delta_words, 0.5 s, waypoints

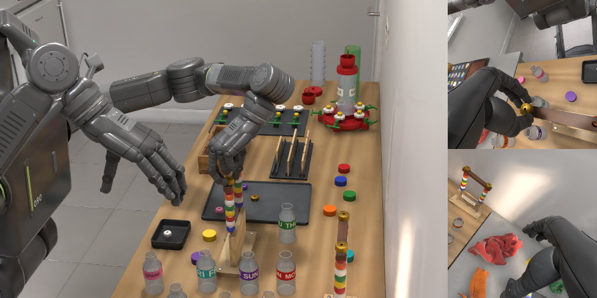R -149 482 823, 0 100 0, 98 0 -20, 96, tips 15 -12 123, 21 106 124, 4 106 125, -13 107 122, -28 104 102. L -25 667 1174, 0 100 0, 90 0 43, 14, tips 15 -31 124, 24 -60 126, 5 -61 125, -10 -43 56, -22 -41 51. Base. Camera 914, -2 46 89, 100 5 0

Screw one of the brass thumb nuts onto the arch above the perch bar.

R right 0 L up 1 tipaway 0 open 14t500508500i500490500m500492500r500501502l501502502 B500500500
